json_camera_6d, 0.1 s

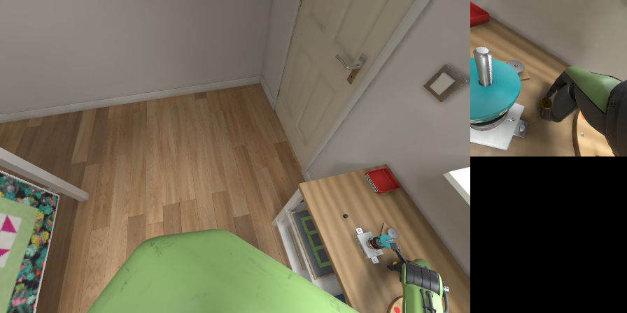R 571 385 670, -1 47 88, 99 -9 6, 20, tips 15 22 124, 15 71 126, 7 45 67, -10 41 60. Base. Camera 789, 0 -51 -86
{"arm": {"position": [0.571, 0.385, 0.670], "rotation": [-0.106, -0.878, 0.466, 0.994, -0.091, 0.055], "gripper": 0.020, "thumb": [0.015, 0.022, 0.124], "index": [0.015, 0.071, 0.126], "middle": [0.007, 0.045, 0.067], "ring": [-0.010, 0.041, 0.060]}, "base": [0.000, 0.000, 0.000]}

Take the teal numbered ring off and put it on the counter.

{"arm": {"position": [0.570, 0.377, 0.657], "rotation": [-0.063, -0.886, 0.460, 0.998, -0.054, 0.032], "gripper": 0.031, "thumb": [0.015, 0.014, 0.124], "index": [0.015, 0.080, 0.126], "middle": [0.006, 0.044, 0.073], "ring": [-0.010, 0.041, 0.065]}, "base": [0.000, 0.000, 0.000]}
